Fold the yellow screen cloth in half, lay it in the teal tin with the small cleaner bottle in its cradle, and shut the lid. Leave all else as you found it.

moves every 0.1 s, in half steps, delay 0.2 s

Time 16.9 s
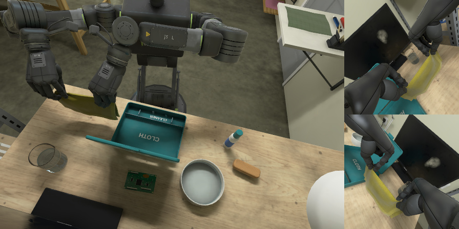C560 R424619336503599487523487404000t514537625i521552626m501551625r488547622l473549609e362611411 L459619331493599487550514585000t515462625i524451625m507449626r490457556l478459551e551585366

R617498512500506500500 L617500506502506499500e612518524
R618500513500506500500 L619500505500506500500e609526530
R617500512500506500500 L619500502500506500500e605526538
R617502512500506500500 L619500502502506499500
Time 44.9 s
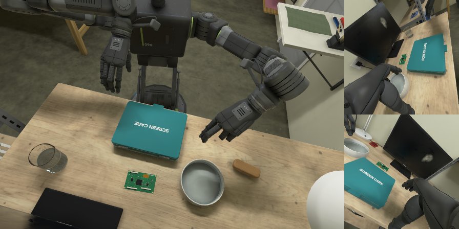C560 R466619355496599483478483404096t515488623i521606624m504607625r487607621l472604602e394573391 L546620309496600498588504548096t515512623i523395624m506394625r490459566l479461560e601611379

hold
hold
hold
hold
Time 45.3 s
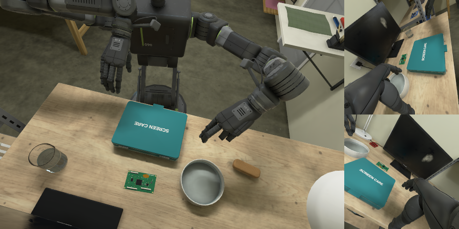C560 R466619355496599483478483404096t515488623i521606624m504607625r487607621l472604602e394573391 L546620309496600498588504548096t515512623i523395624m506394625r490459566l479461560e601611379

hold
hold
hold
hold
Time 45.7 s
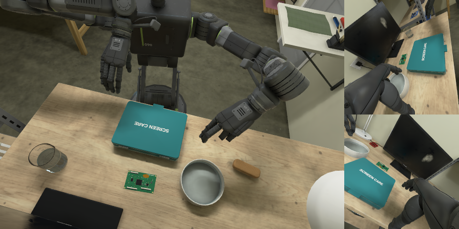C560 R466619355496599483478483404096t515488623i521606624m504607625r487607621l472604602e394573391 L546620309496600498588504548096t515512623i523395624m506394625r490459566l479461560e601611379

hold
hold
hold
hold
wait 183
done
